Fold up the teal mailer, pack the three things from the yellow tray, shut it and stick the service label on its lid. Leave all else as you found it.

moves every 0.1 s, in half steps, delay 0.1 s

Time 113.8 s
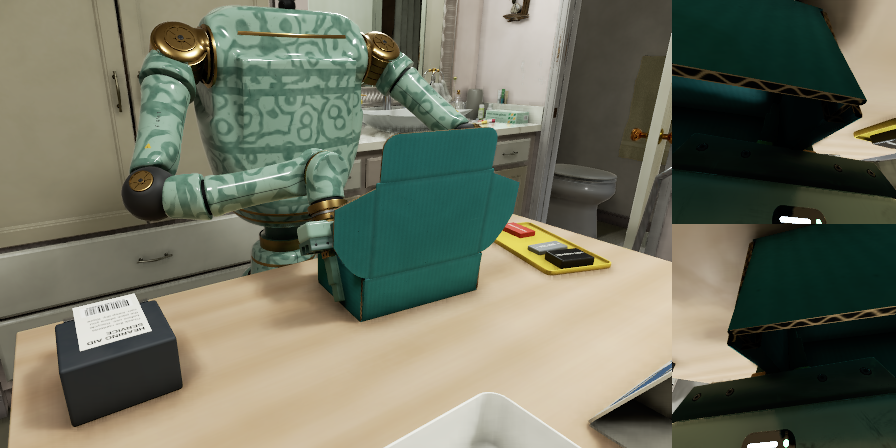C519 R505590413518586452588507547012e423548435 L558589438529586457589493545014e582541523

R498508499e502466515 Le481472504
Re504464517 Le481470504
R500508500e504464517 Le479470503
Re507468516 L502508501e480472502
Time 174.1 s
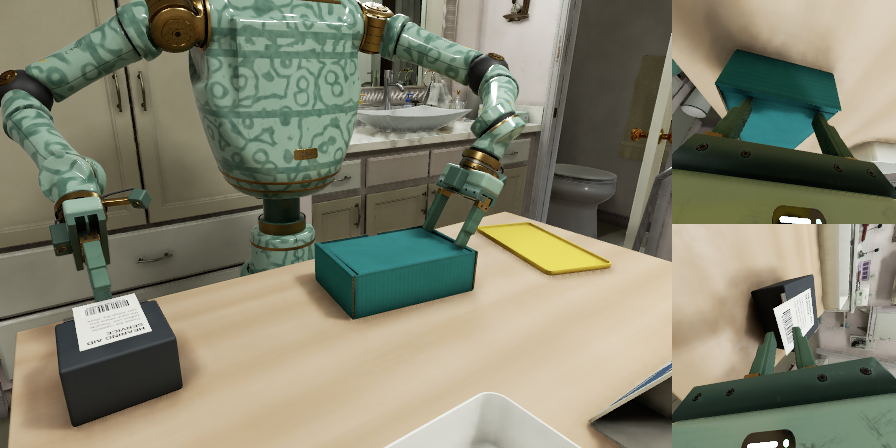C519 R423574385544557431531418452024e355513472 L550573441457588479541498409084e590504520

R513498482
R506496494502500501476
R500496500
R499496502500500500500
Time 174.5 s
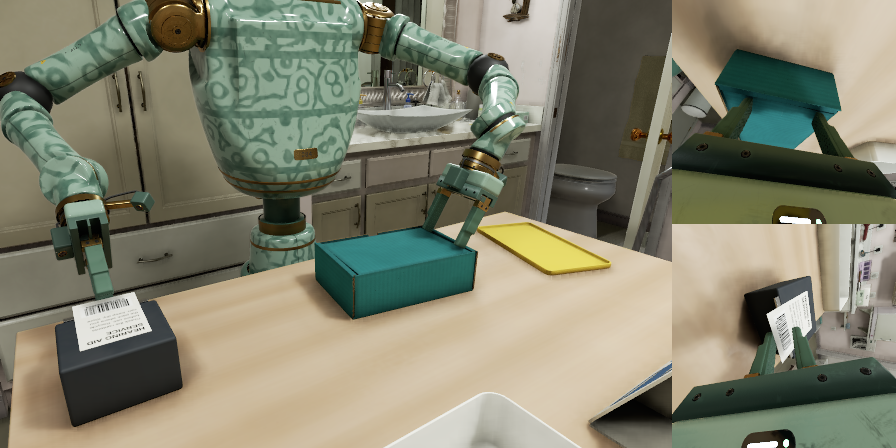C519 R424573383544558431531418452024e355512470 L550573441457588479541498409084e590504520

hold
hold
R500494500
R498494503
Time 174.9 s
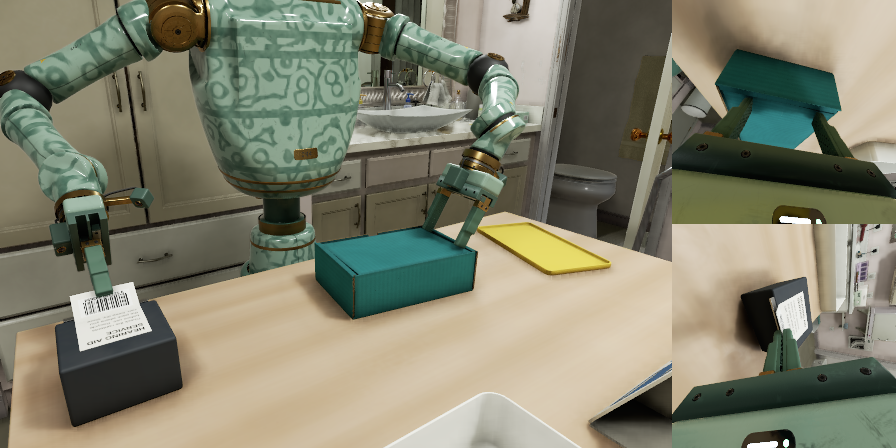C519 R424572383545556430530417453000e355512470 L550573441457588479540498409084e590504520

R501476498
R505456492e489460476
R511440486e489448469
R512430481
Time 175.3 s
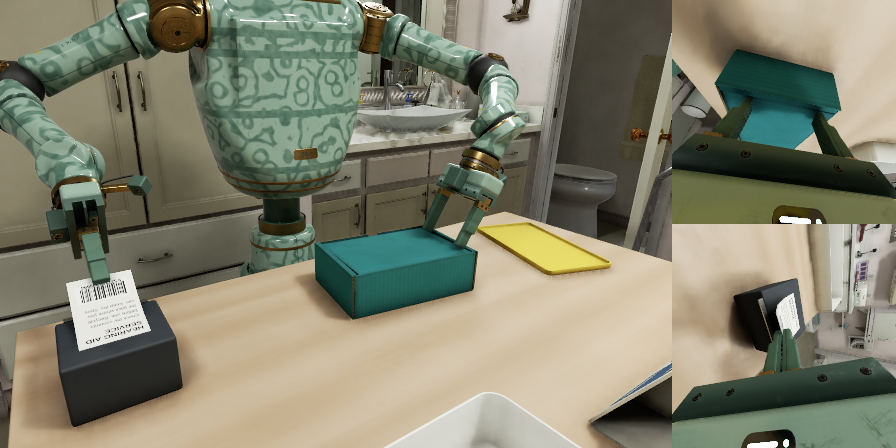C519 R425564381544557431531418452000e353505467 L550573441457588479540498409084e590504520

R510424485
R505422492
R504428498
R502442501
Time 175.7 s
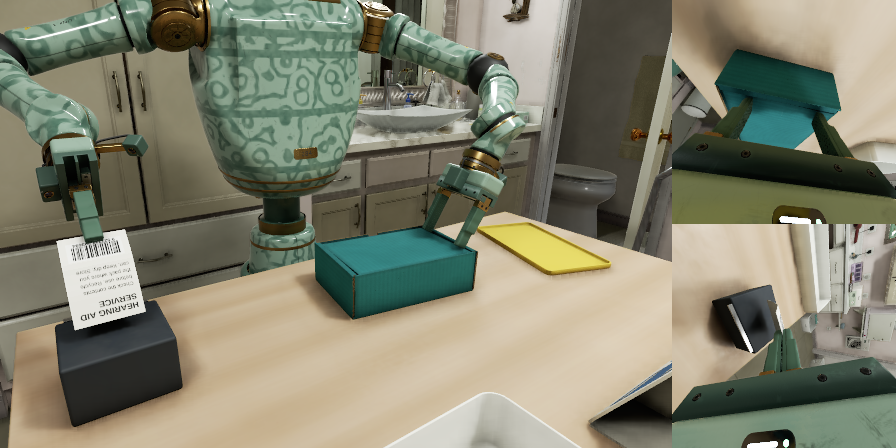C519 R426548380544557431531418452000e351494463 L550573441457588479541498409084e590504520

R501464503
hold
hold
hold
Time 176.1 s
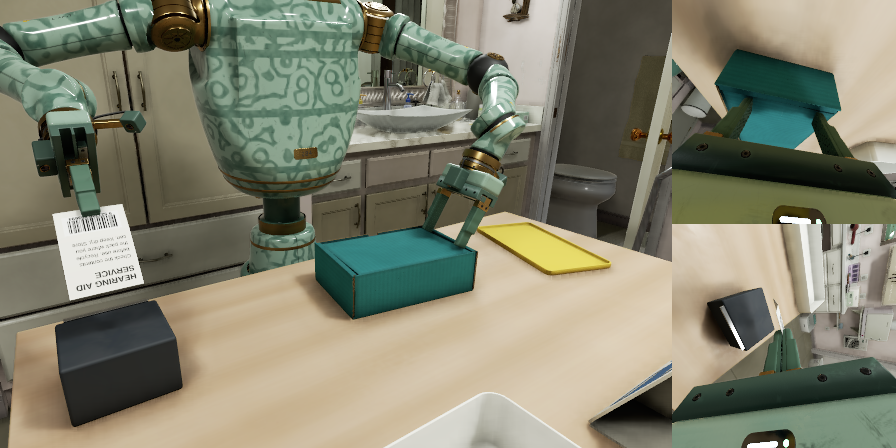C519 R426543380544557431531418452000e350493464 L550573441457588479541498409084e590504520

R501500498
hold
Re501508503
R499500497e503526511
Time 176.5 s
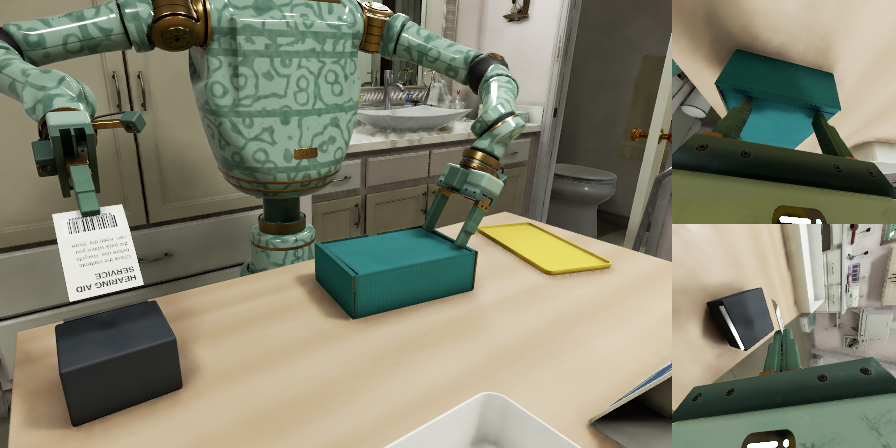C519 R426543380544557431531418452000e350494465 L550573441457588479541498409084e590504520

Re504542519
Re508550521
Re511556524
R504500500500498500500e515556521
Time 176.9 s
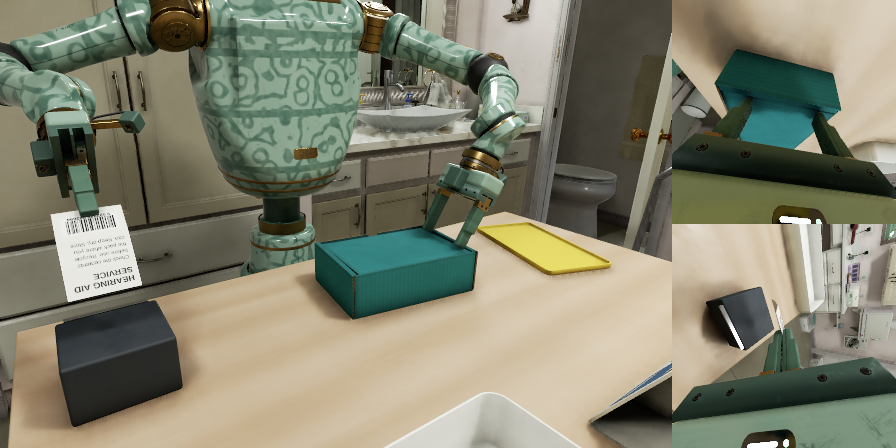C519 R426543380544557431531418452000e352503469 L550573441457588479541498409084e590504520

R521500511500492500500e511532509
R543500522500482500500e503500492
R574498537498470499500e501478472
R600500551499458497500e503464454
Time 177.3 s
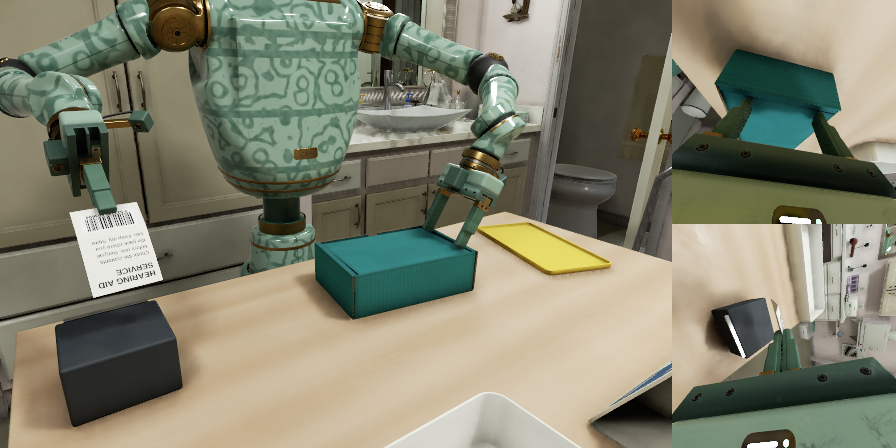C519 R435543384553557437536418456000e353506468 L550573441457588479541498409084e590504520

R617502559501452498500
R622500562501448498500
R614500559498450499500e531488435
R610500557499452497500e542530451
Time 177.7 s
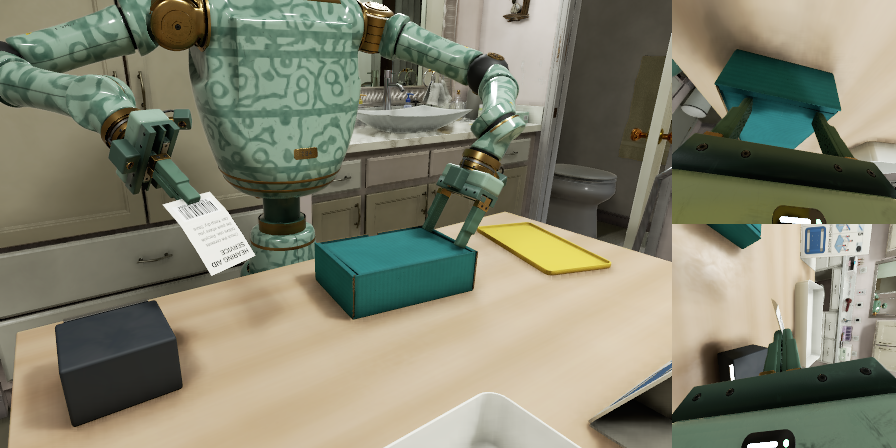C519 R459543397572556459549417472000e357500454 L550573441457588479540498409084e590504520

R614500559501450498500e555558457
R619500563501448498500
R621498564499448497500
R622498562499448497500
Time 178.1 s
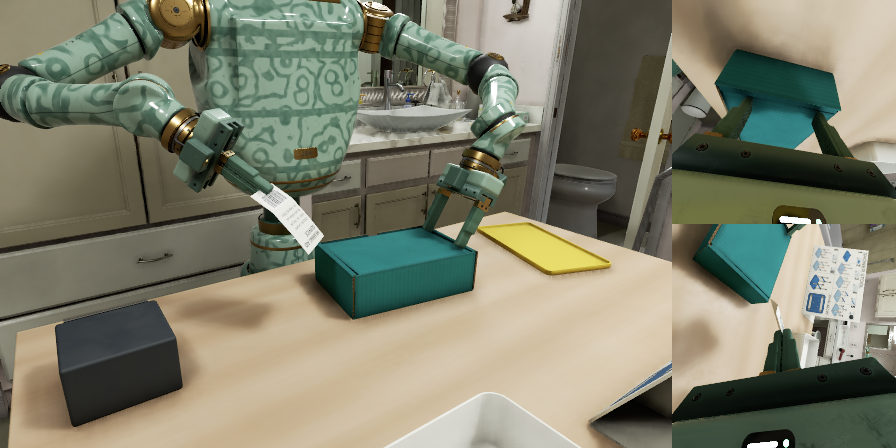C519 R483544410582555486554416490000e371514446 L550573441457588479541498409084e590504520

R622500562499448497500
R620500561499448497500
R618500560501450498500
R615502558500452500500
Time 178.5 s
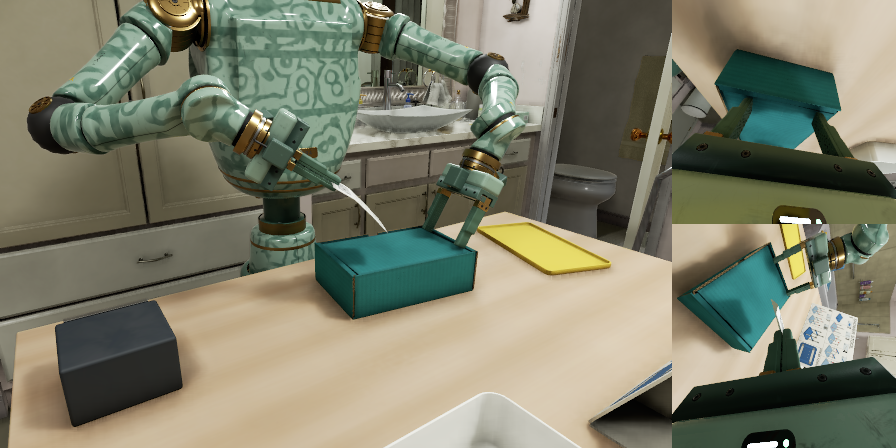C519 R508544423583554517552416511000e395524437 L550573441457588479541498409084e590504520

R592520548498460499500
R563538532498472499500
R533546516500486500500e544526513
R512542503
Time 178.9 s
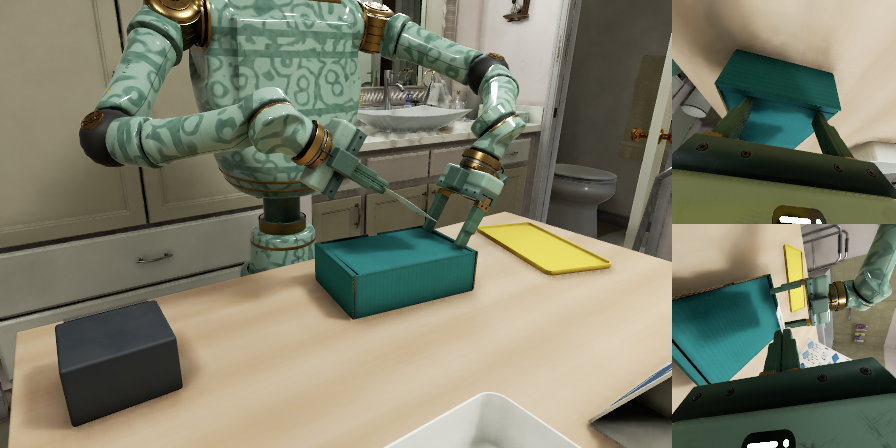C519 R523551431577553535548415522000e413528436 L550573441457588479540498409084e590504520

R501542498
R497546498
R493548496
R486548492
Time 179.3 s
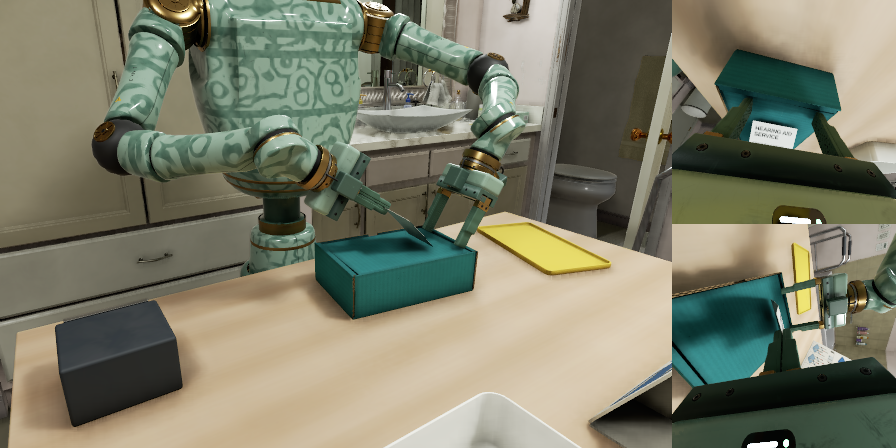C519 R522560431577553535549415522000e413532439 L550573441457588479540498409084e590504520

R483546489
R484542492
R488536493
R490530494500500500513
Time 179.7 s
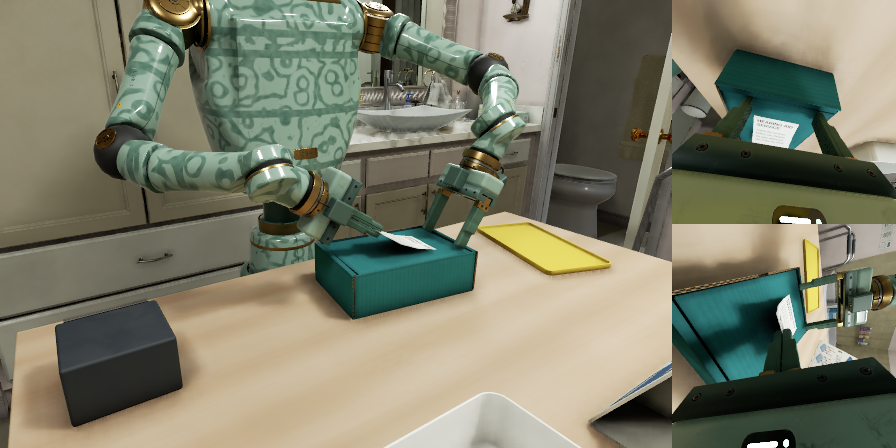C519 R519568429577553535549415522000e412534442 L550573441457588479540498409084e590504520

R495518497
hold
R500500500
hold
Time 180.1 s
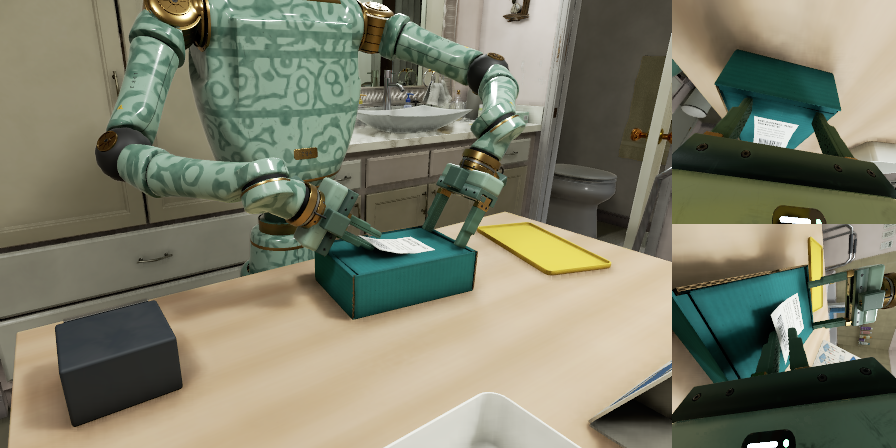C519 R518571429577553535548415522013e412535443 L550573441457588479540498409084e590504520

hold
R501498498
R492498495
R482498491
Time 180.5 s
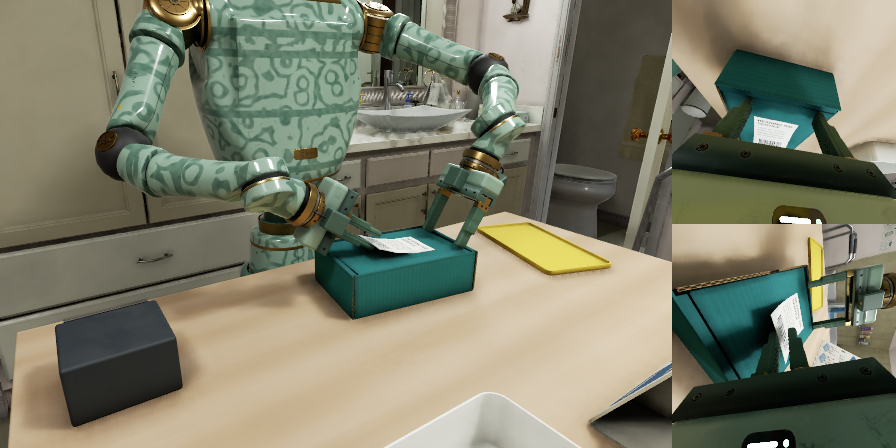C519 R517570429577553535548415522013e411535442 L550573441457588479540498409084e590504520

R468494487
R460490482
R458478481
R463466484
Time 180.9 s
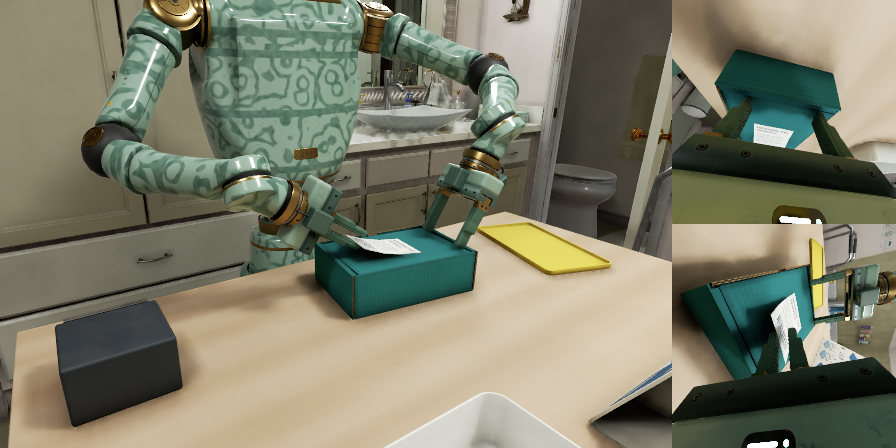C519 R509568425577553535548415522013e405533441 L550573441457588479540498409084e590504520

R478472491
R492486495
hold
hold
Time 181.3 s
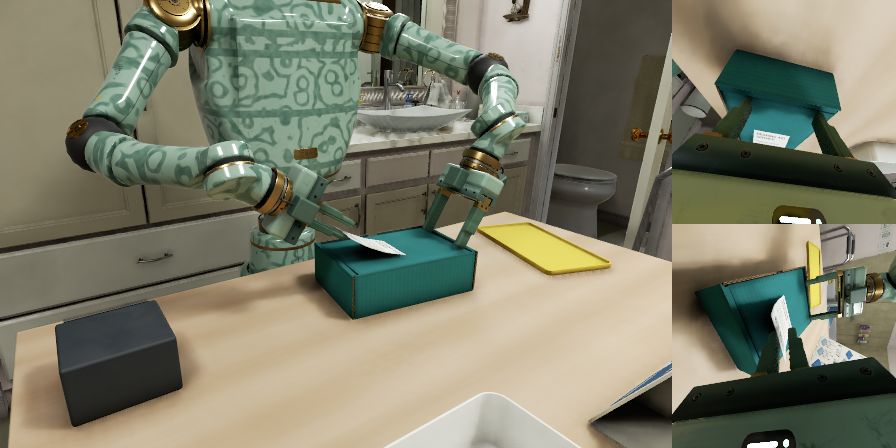C519 R506564424577553535549415522013e401530440 L550573441457588479540498409084e590504520

R503500499500500500487
hold
hold
hold
R500500500
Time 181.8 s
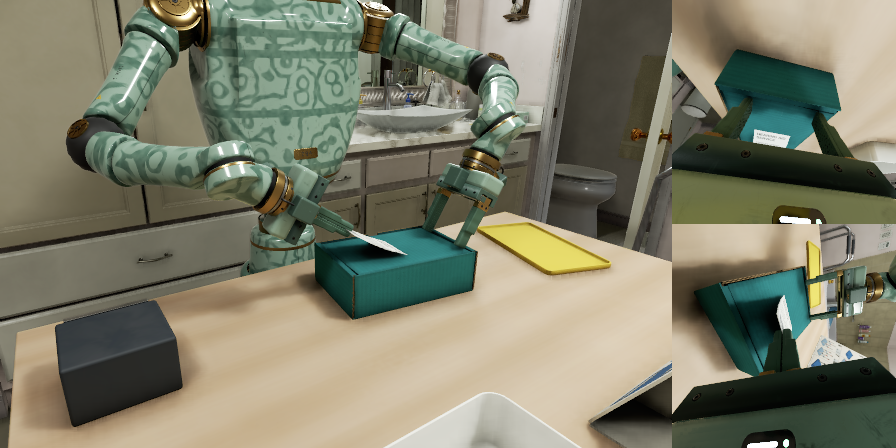C519 R507564424577553535549415522000e402531440 L550573441457588479540498409084e590504520

R502494501
R506484501 L501510503
R519470507 L501496503
R534458514 L499480502504500500494
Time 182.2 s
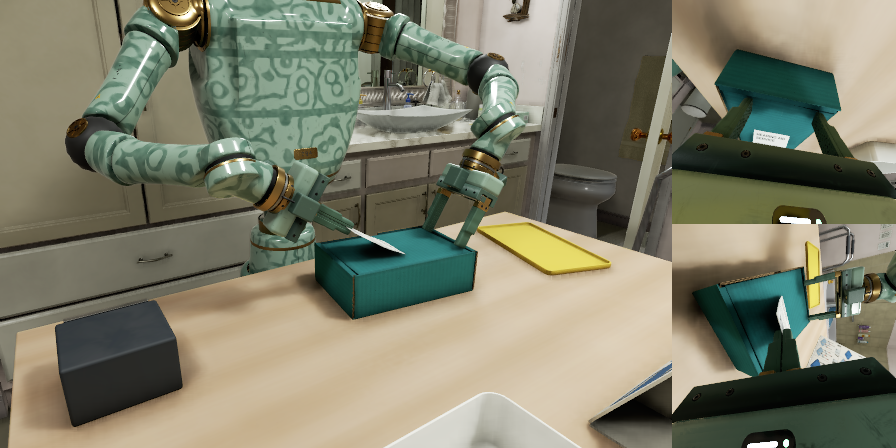C519 R507562424577553535549415522000e402530439 L550573441457588480540498409084e590504520

R550462522 L494472499505500496500
R559478527 L485474498505500492485
R552502526 L470478495508500484500e491466466
R539522517 L459476491510498476486
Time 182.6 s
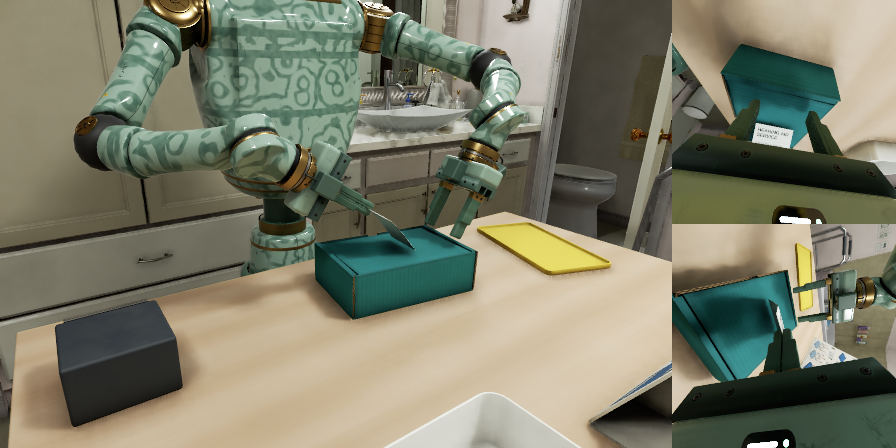C519 R518556429577553535549415522000e410530438 L548568440461590483541500409063e589499516

R516534508 L452482486513498472500
R496542500 L448494484513500472495
R485542493 L460502485509500478500
R485540493 L470506488505500484500
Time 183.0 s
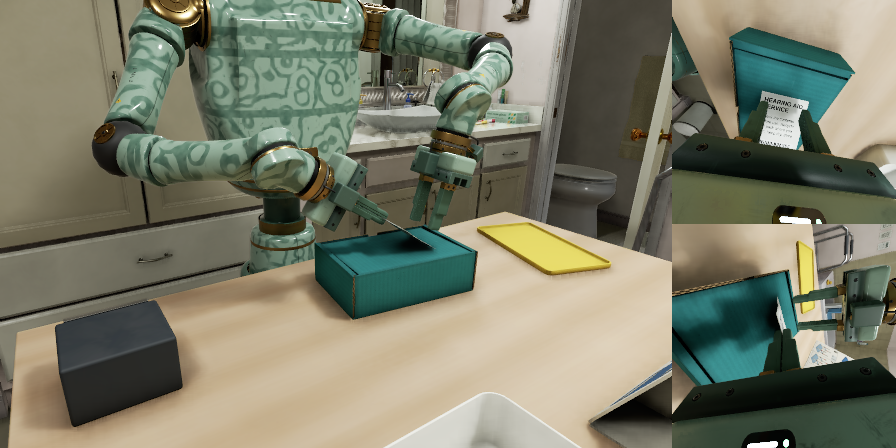C519 R521563430577553535549415522000e412533440 L538566437479597491541500409044e582492503

R489536495 L481514493503500492500
R489532498 L486522496502500497500
R492518497 L491520499
hold
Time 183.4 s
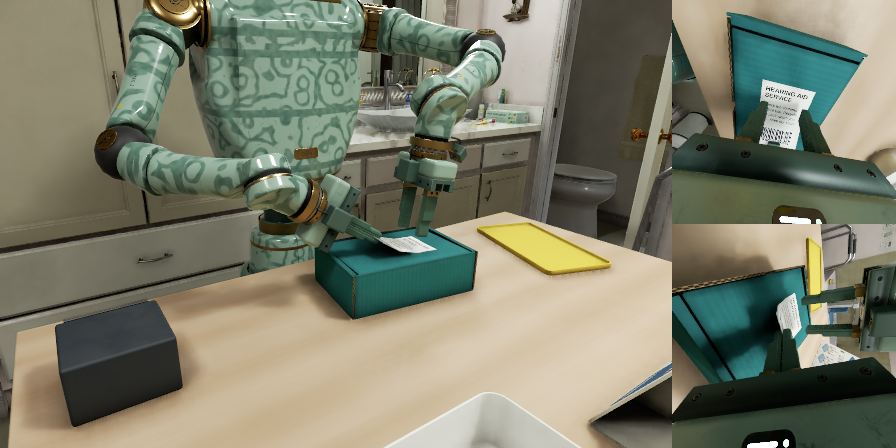C519 R518571429577553535548415522000e412535442 L534569436484599493542500409044e578494499

L500500500
hold
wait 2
R499500502
R496500502
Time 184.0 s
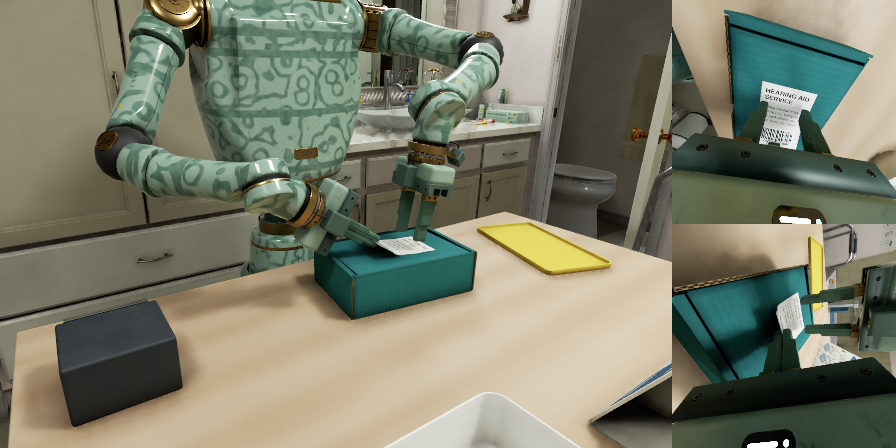C519 R518571429577553535549415522000e411535442 L534570435484599493541500409044e578494500

hold
hold
hold
L497510501500498500500
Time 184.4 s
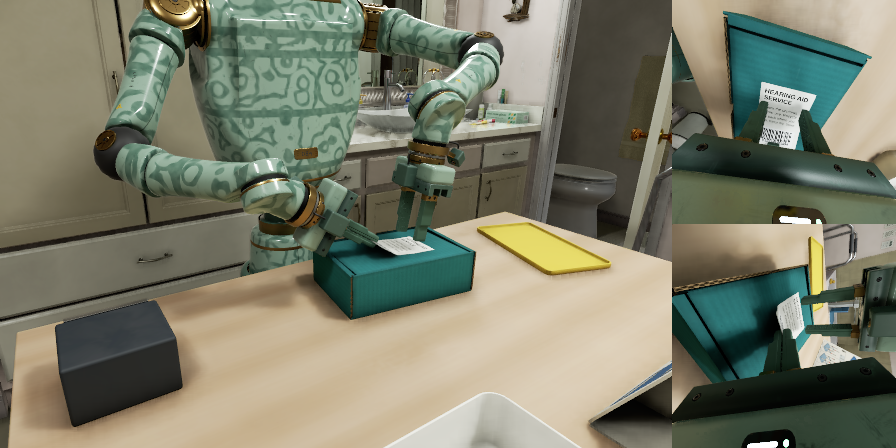C519 R518571429577553535549415522000e411535442 L534570435484599493541500409044e578494500

L494520501
L494524501500498500500
R499498502500500500513 L499520502
L502512501
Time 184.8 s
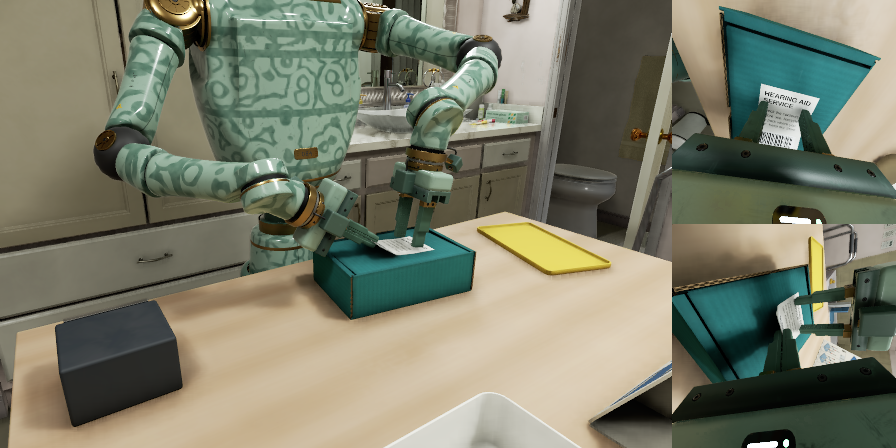C519 R518571429577553535549415522000e411535442 L533573435484599493543500410044e577496499

R499498502
hold
hold
R501498498
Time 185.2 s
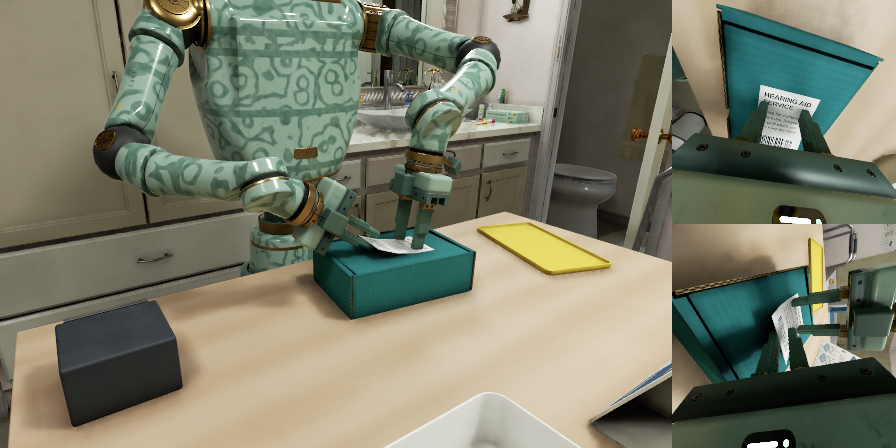C519 R517571429577553535549415522013e411535442 L533573435485598492543499410044e577496499

R499498497
R490498494
R479496489
R465494485
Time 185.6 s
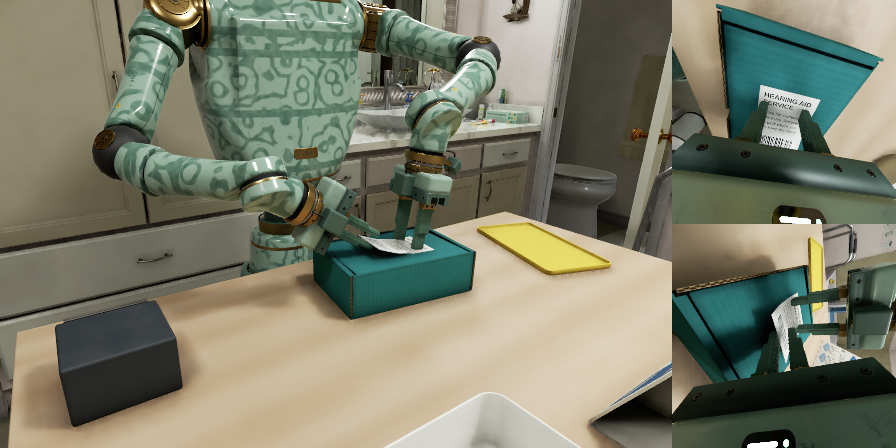C519 R515570428577553535549415522013e409534442 L533573435485598492543499410044e577497499

R454490479500500500509
R454482479
R454474479501500498522
R434462473
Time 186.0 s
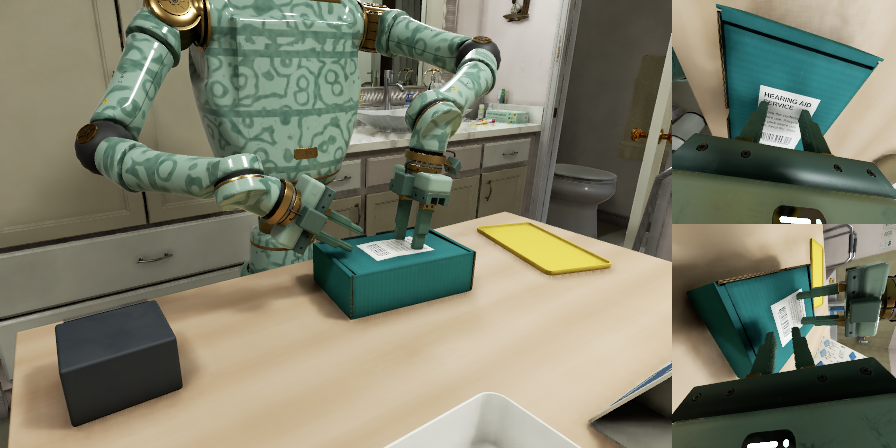C519 R507567424577553534549415522037e401531441 L533573435485598492543499410044e577497499

R412450466500500500525
R402444465
R402444467500498500511
R422454475
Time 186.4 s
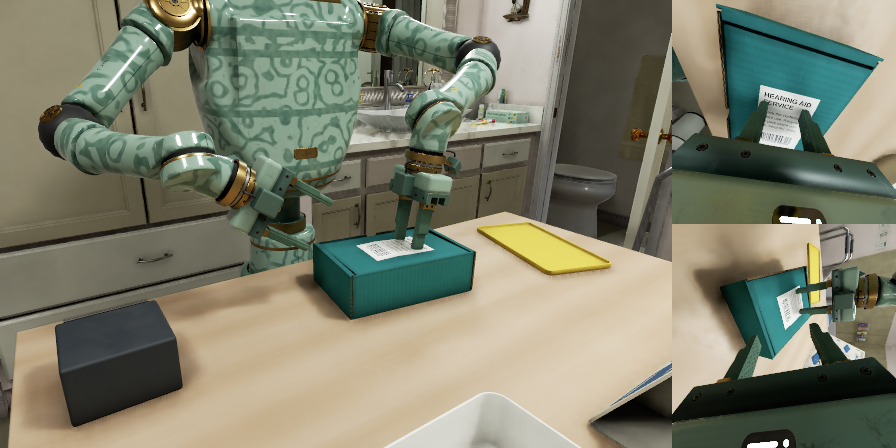C519 R489557417578553534548415522079e386521440 L533573435485598492543499410044e577497499

R447470483
R475484491
L501508503
hold
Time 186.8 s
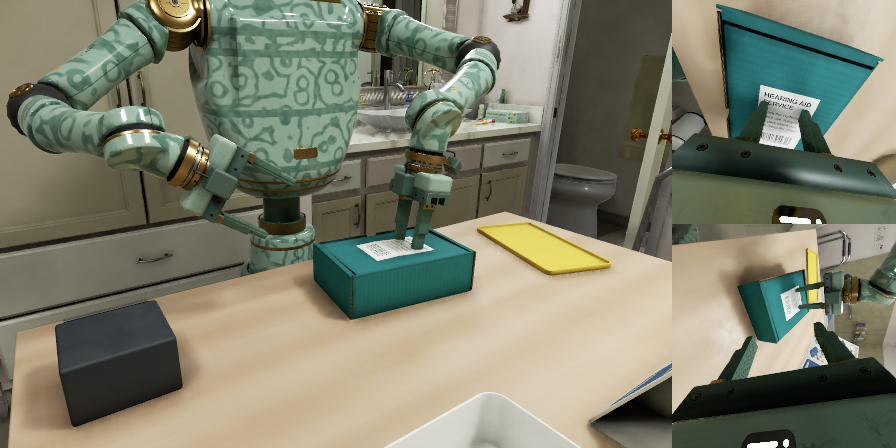C519 R479551414577553535548415522080e381517440 L533573435485598492543499410044e577497499

hold
R500500500
hold
L502502501
L503492499
L489486491505500496500
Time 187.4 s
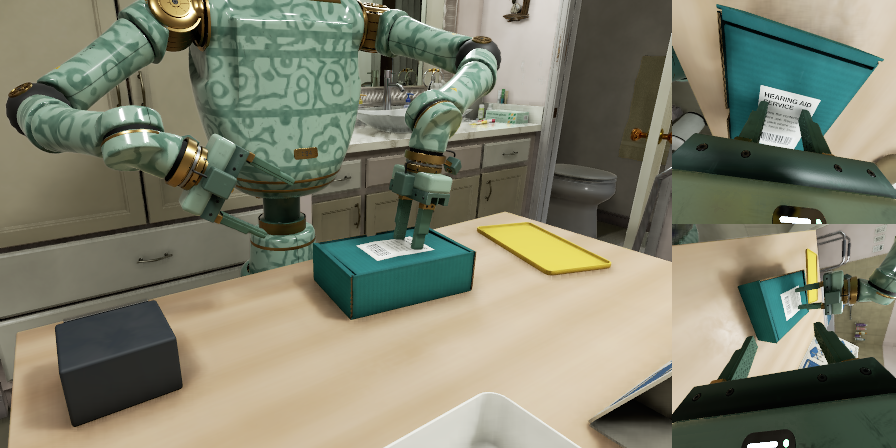C519 R479551414577553535548415522080e381517440 L534573435485599492543499410044e577496499

L464488482507500488500
L453502480510500480500
L468516487509500478500
L489518495506500483500
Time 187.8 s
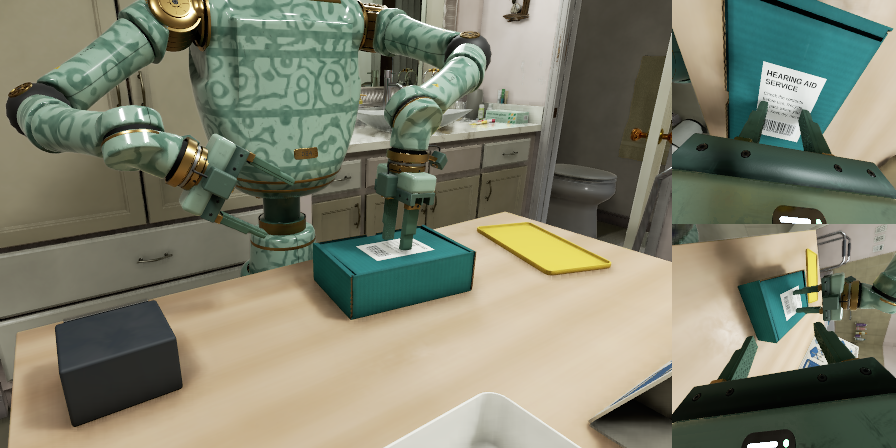C519 R479551414577553535548415522080e381517440 L526573432496600499543500410044e566495490

L500510500
L502502501501500498500
L502492501
L483486494
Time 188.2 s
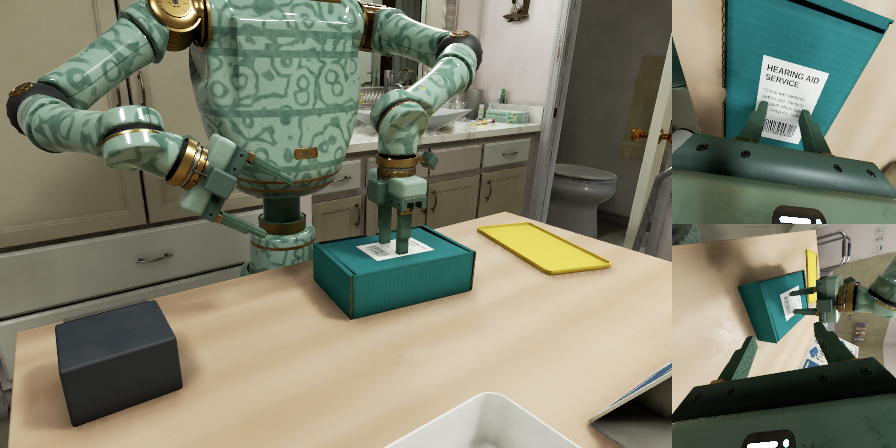C519 R479551414577553535548415522080e381517440 L526573431500600500543500410044e564494489

L452486479
L444498477
L468516487
L492520497
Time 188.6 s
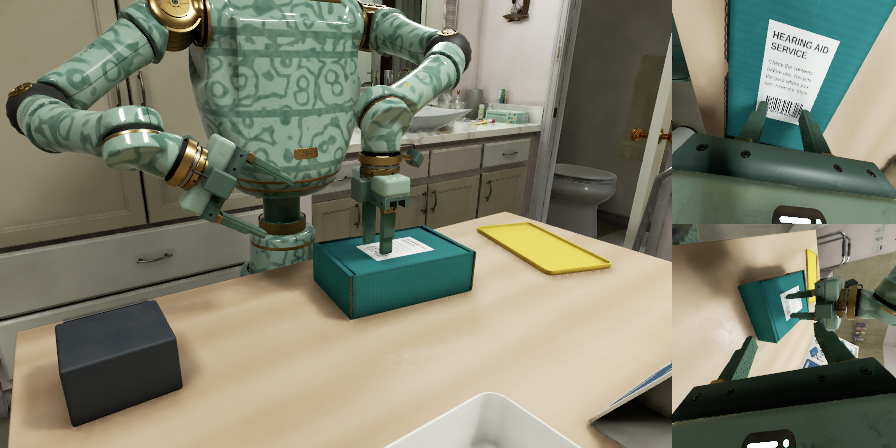C519 R479551414577553535548415522080e381517440 L518573428500600500543500410044e556495485

L502512501
L502502501e499494497
L502490501
L505468503
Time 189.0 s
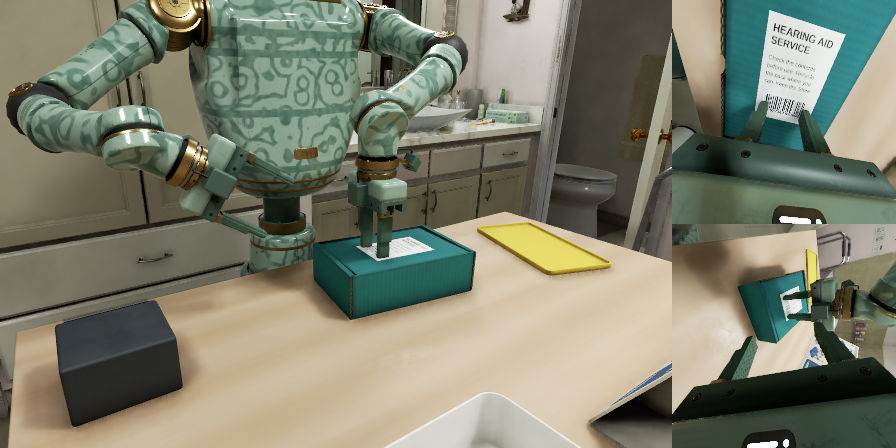C519 R479551414577553535548415522080e381517440 L518572427500600500543500410044e556494485

L510440506
L520438513499500502504
L529456521500500504500
L550468534497500508509
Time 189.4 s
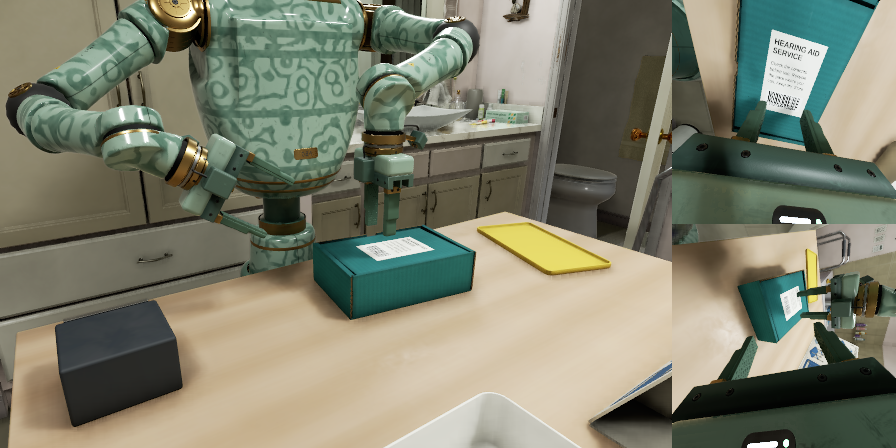C519 R479551414577553535548415522080e381517440 L523562431498600499543500410057e563487487

L572464550494500513500
L588456562494500517510
L593452566494500517500
L595452567494500517509
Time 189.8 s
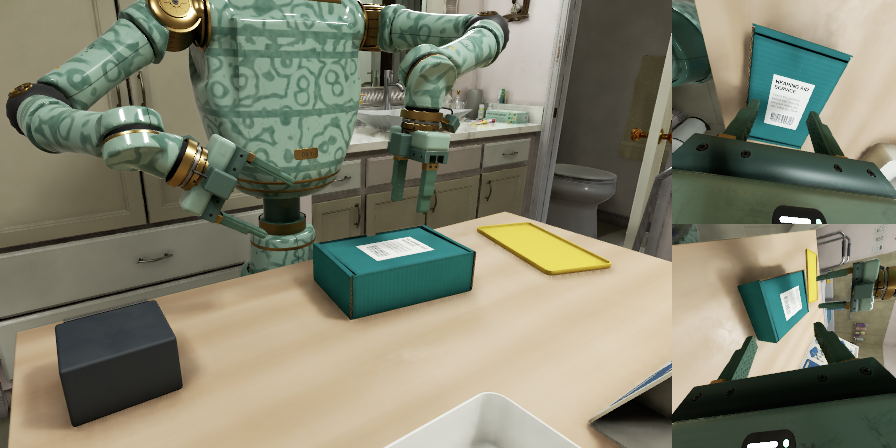C519 R479551414577553535548415522080e381517440 L539554442488599494543500410067e584484504

L593452566494500517500
L580460557495500516504
L560470544495500511500
L535482527497500508500
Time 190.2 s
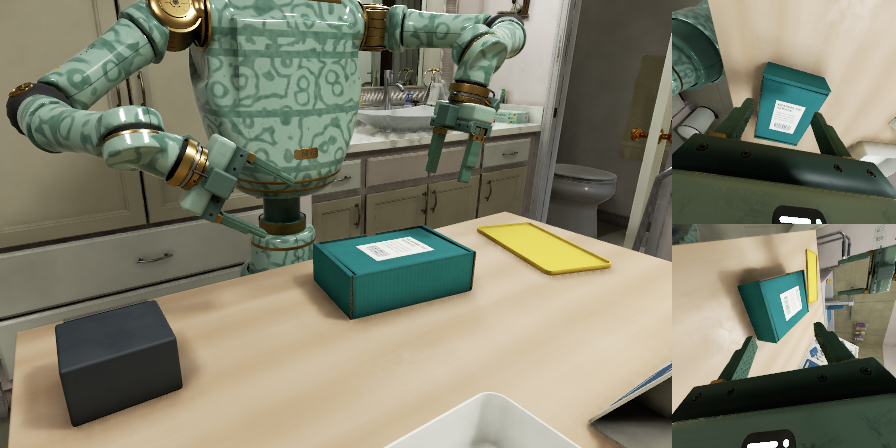C519 R479551414577553535548415522080e381517440 L556545454477597489543500410080e597482525

hold
hold
L500500500
hold
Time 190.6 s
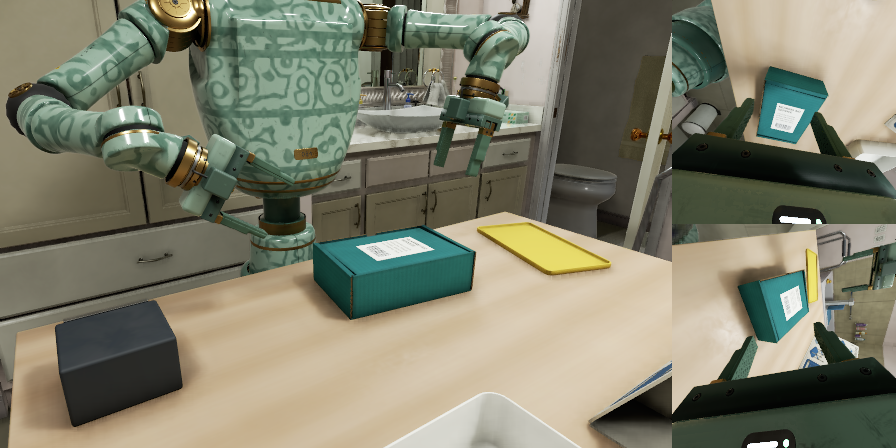C519 R479551414577553535548415522080e381517440 L557545455476597489543500410080e598482527

hold
hold
hold
hold
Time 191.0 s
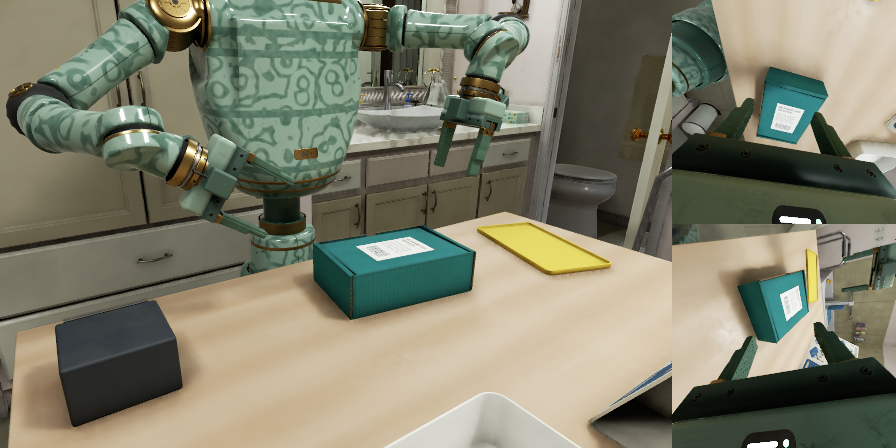C519 R479551414577553535548415522080e381517440 L557545455476597489543500410080e598481527

hold
hold
hold
hold
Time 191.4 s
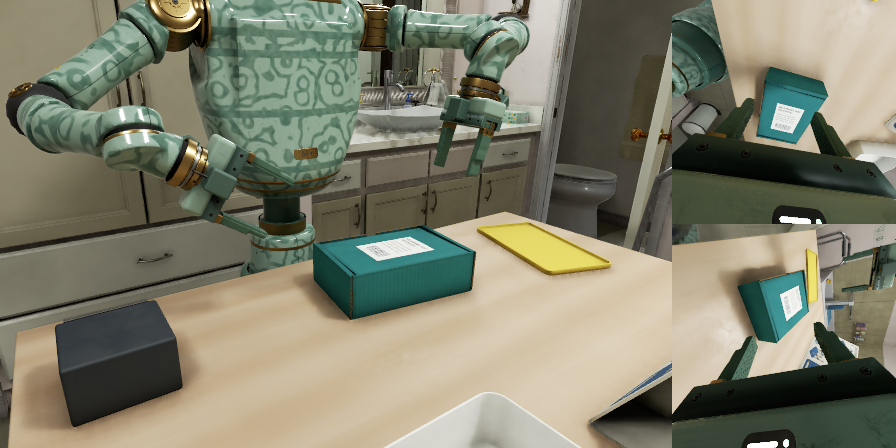C519 R479551414577553535548415522080e381517440 L557545455476597489543500410080e598481527

done
